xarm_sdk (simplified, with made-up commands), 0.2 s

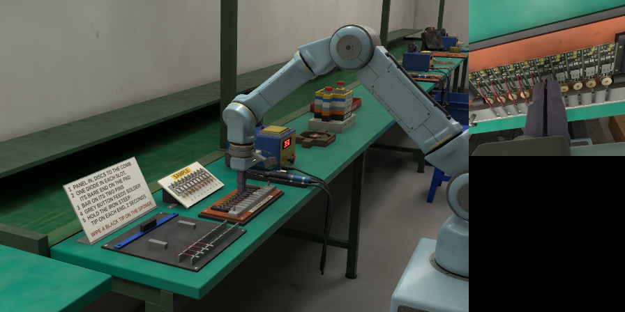R 627 -17 41, 0 -1 -100, 0 -100 1, 1. Base. Camera -7 1282 546, 43 -86 -28, -89 -45 1
arm.set_servo_cartesian([627.2, -16.9, 40.9, 179.7, -0.1, 0.0])
arm.set_gripper_position(13)
base.move(0.0, 0.0, 0.0)

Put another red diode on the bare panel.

arm.set_servo_cartesian([630.0, -16.5, 32.4, 179.7, -0.1, 0.6])
arm.set_gripper_position(0)
base.move(0.0, -0.2, 0.0)
